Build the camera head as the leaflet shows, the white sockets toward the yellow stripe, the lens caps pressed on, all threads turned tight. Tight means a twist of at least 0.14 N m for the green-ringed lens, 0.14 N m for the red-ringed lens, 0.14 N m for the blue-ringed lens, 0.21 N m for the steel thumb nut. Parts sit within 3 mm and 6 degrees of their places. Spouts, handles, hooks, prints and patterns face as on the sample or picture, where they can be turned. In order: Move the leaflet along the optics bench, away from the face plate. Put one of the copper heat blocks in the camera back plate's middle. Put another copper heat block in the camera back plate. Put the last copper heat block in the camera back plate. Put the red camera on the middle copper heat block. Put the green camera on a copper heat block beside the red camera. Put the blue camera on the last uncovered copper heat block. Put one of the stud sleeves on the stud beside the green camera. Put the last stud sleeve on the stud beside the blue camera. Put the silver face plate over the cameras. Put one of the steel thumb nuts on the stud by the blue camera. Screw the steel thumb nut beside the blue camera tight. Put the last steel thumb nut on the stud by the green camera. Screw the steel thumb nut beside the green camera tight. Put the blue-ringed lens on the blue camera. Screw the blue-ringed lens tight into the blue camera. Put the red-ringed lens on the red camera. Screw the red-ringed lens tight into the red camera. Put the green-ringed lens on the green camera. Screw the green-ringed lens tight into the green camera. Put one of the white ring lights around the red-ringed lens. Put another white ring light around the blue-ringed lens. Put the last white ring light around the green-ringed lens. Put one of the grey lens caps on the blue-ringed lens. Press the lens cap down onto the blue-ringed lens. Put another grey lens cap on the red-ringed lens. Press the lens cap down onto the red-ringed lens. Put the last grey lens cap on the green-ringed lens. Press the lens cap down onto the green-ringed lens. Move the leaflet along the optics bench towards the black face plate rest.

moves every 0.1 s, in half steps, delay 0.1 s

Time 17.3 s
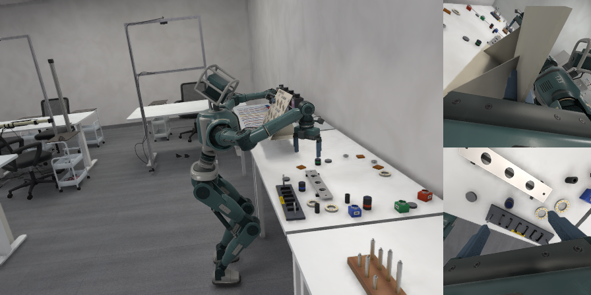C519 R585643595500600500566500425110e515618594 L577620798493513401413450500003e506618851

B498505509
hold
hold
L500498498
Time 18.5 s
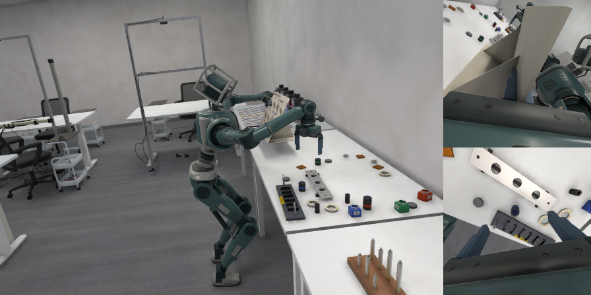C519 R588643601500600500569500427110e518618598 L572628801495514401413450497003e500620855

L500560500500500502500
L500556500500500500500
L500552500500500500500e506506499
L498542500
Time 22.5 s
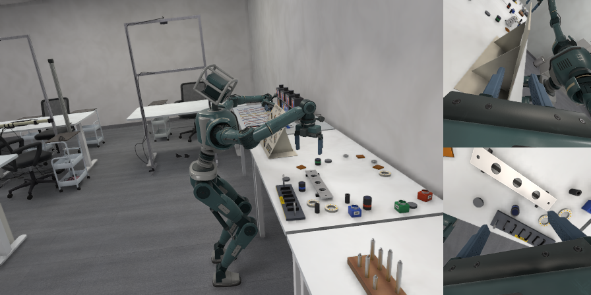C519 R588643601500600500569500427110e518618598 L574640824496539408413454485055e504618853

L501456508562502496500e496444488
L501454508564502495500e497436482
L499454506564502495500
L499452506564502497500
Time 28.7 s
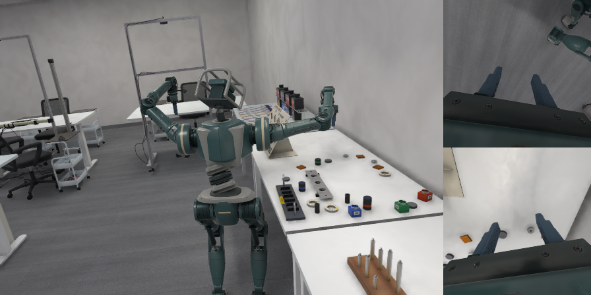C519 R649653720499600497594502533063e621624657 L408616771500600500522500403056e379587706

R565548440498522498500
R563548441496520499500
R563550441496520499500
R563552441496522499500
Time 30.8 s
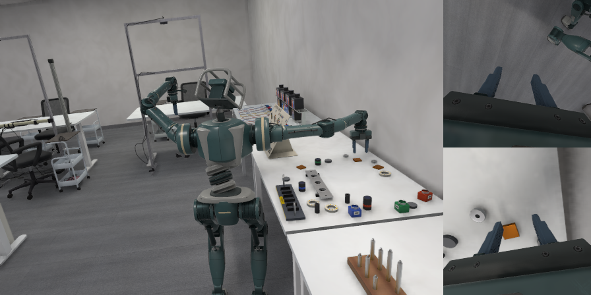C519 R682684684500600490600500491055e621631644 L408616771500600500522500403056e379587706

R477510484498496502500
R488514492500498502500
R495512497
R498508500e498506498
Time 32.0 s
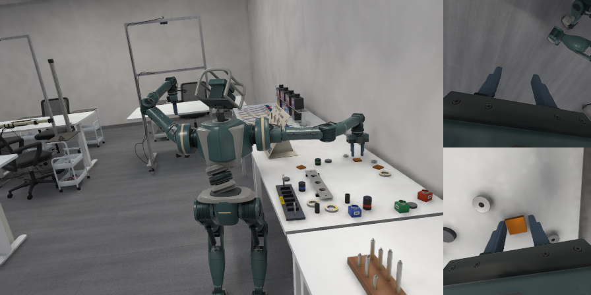C519 R677687680499599490600500494032e620633636 L408616771500600500522500403056e379587706

hold
hold
hold
hold
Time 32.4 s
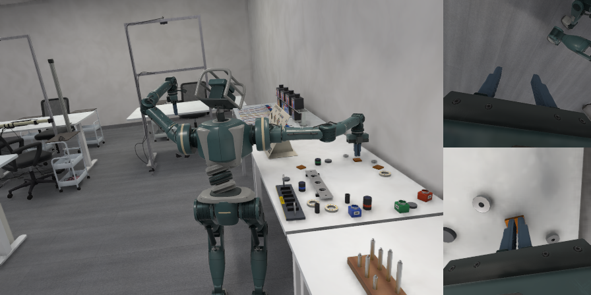C519 R677687680499599490600500494001e620633636 L408616771500600500522500403056e379587706

hold
hold
hold
R500500500500500500540
R500500500500500500540
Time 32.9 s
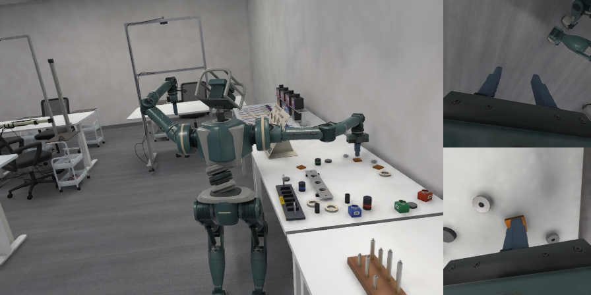C519 R677687680499599490600500494002e620633636 L408616771500600500522500403056e379587706

R500500500500500500540
R500500500500500500540
R500500500500500500536
hold
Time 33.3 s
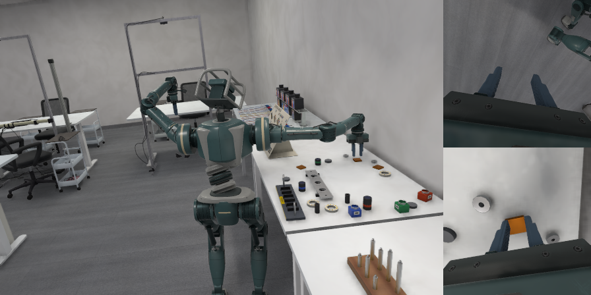C519 R677687680499599490600500494038e620633636 L408616771500600500522500403056e379587706

hold
hold
hold
hold
R500488500
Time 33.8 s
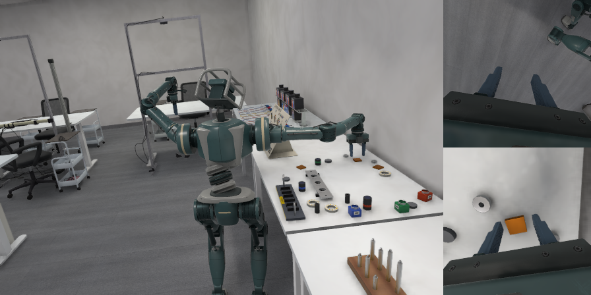C519 R677687680499599490600500494056e620633636 L408616771500600500522500403056e379587706

R500468500
R500460500
R500466500
R500476500
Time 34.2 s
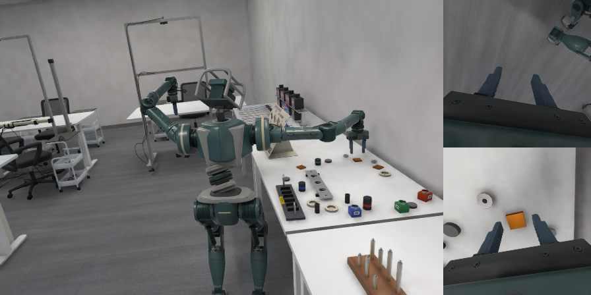C519 R677681680499600490600500494056e620633636 L408616771500600500522500403056e379587706

R500484500
R500492500
hold
R500500500
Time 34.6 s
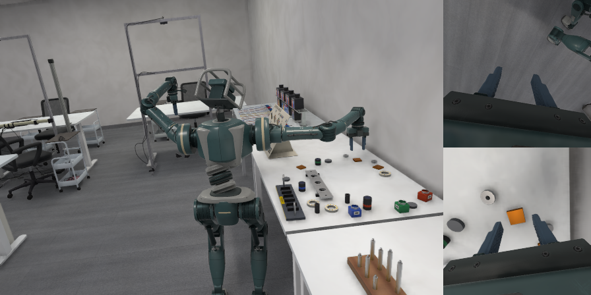C519 R677678680500600490600500494056e620633636 L408616771500600500522500403056e379587706

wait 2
R494476511500494500500
R486452527502488502500
R476446553504484501500
R466454575504482501500
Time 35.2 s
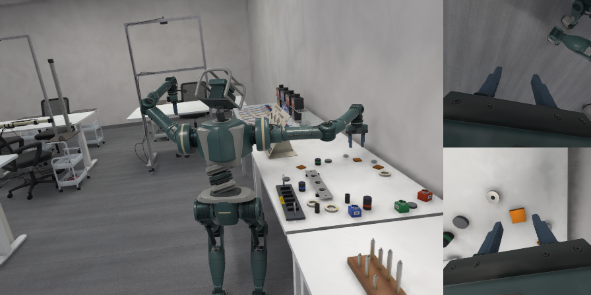C519 R675672683499600491600500499056e620632638 L408616771500600500522500403056e379587706

R458464588504480501500
R456474590504480501500
R455484593504480501500
R455490593504480501500
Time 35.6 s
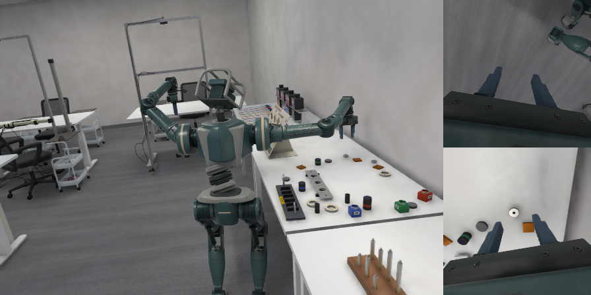C519 R666664701500600494599501514056e621629647 L408616771500600500522500403056e379587706

R455494593506480501500e496482549
R457498592506482499500
R462502586506482499500
R466510573504484501500
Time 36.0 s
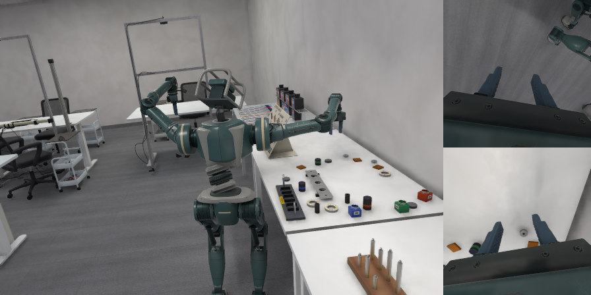C519 R656663722500600498596500528056e621626658 L408616771500600500522500403056e379587706

R476512551502490502500
R485512531502494500500
R492510515502496500500
R497508507502496500500
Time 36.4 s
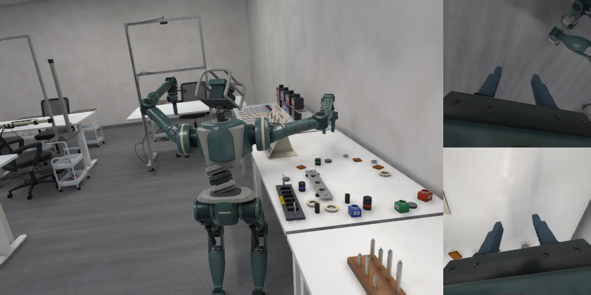C519 R650666734500600499593500537056e620625666 L408616771500600500522500403056e379587706

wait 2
R500500500
hold
B500500499
B502503490
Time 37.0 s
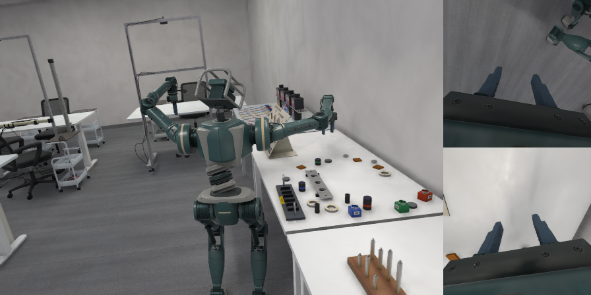C519 R650667735500600500592500538056e620625666 L408616771500600500522500403056e379587706

B506508475
B509513458
B512517446
B514519438
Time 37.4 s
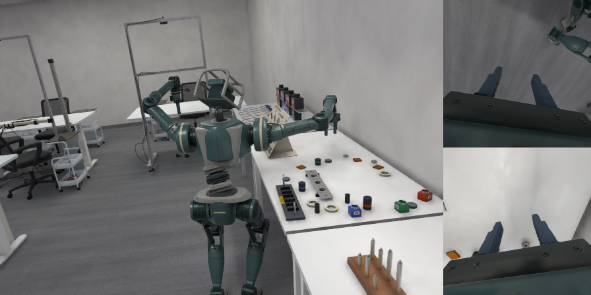C519 R653667725500600500595500532056e618625659 L414616779500600500515500401056e381587717

B515520436
B514518439
B511515448
B508511462
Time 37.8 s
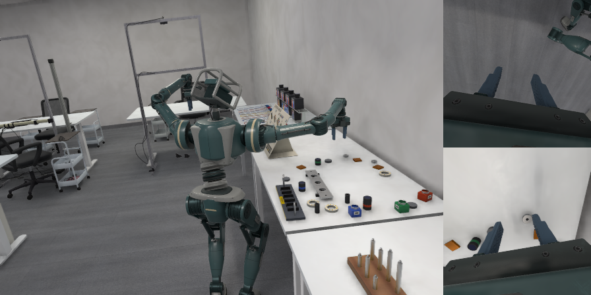C519 R658666697500600500599500511056e609625638 L435616800500600500494500400056e391587748

B504507479
hold
hold
hold
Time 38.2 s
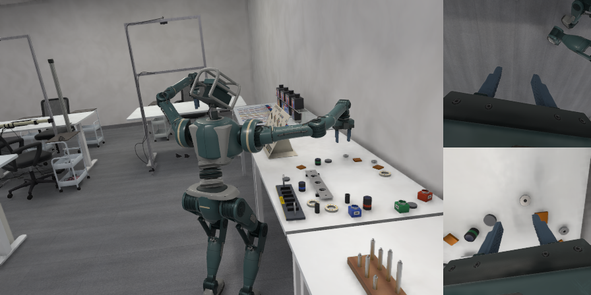C519 R658666689500600500600500505056e607625634 L442616804500600500488500401056e393587753

hold
hold
R512500488500502500500
R528504473500506500500
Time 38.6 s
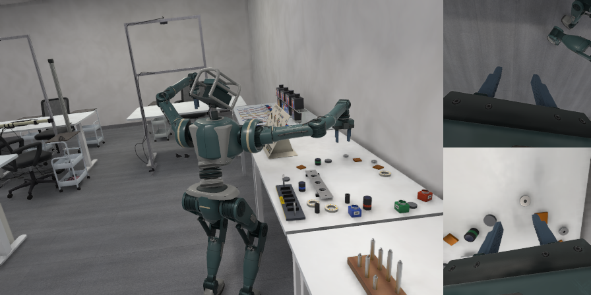C519 R658667689500600500600500505056e607625635 L441616804500600500489500401056e393587753

R540524461500510500500
R546542458500510500500
R540546463500508500500
R528540473500506498500
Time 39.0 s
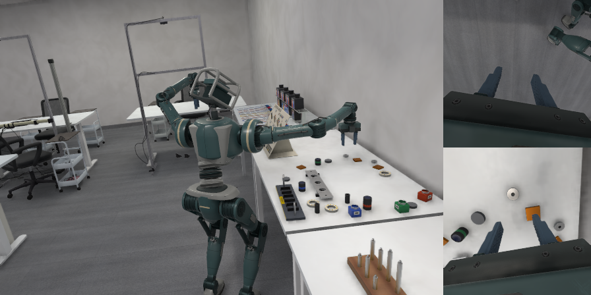C519 R667673680500600500600500499056e607627636 L441616804500600500489500401056e393587753

R517528483500504498500
R509520490500504500500
R504514497
R502508500
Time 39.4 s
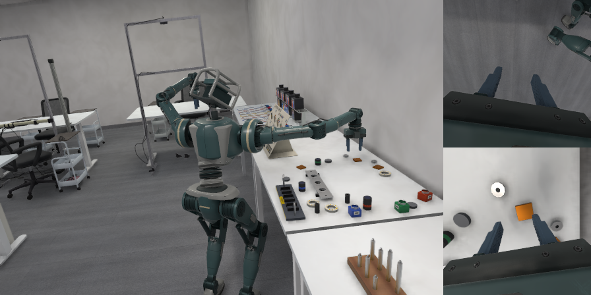C519 R670678677500600500600500496056e607628636 L441616804500600500489500401056e393587753

hold
R500502500
hold
hold
